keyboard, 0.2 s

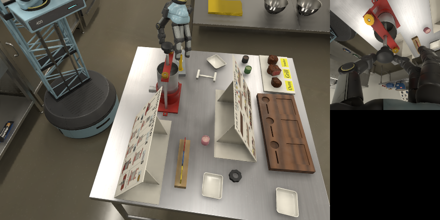R -4 653 827, -25 94 -22, 66 0 -75, 42, tips 0 -34 175, 30 95 176, 0 32 178, -30 95 176. Base. Camera 1024, -2 81 59, 100 2 0

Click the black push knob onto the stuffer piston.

> f5 w1 x15
